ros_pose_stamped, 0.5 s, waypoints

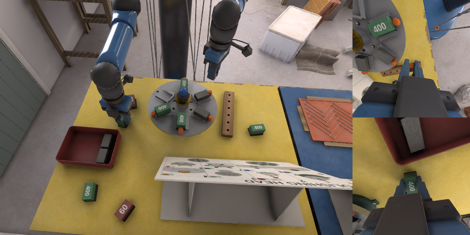R 436 -312 23, 0 0 -100, -42 -91 0, 30. L 374 41 128, 0 0 -100, -70 72 0, 14. Base. Camera 866 -205 645, -54 12 -84, 20 98 1
right_pose: {position: {x: 0.4356, y: -0.3117, z: 0.0232}, orientation: {x: 0.977, y: -0.214, z: 0.000, w: 0.000}}
right_gripper: {position: 0.0302}
left_pose: {position: {x: 0.3736, y: 0.0413, z: 0.1275}, orientation: {x: 0.376, y: -0.927, z: -0.001, w: 0.000}}
left_gripper: {position: 0.0137}
base: {forward: 0.0000, left: 0.0000, turn_left: 0.000}

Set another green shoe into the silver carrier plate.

right_pose: {position: {x: 0.4347, y: -0.3117, z: 0.0276}, orientation: {x: 0.977, y: -0.214, z: 0.000, w: 0.000}}
right_gripper: {position: 0.0011}
left_pose: {position: {x: 0.3735, y: 0.0414, z: 0.1276}, orientation: {x: 0.376, y: -0.927, z: -0.001, w: 0.000}}
left_gripper: {position: 0.0000}
base: {forward: 0.0001, left: 0.0001, turn_left: 0.000}
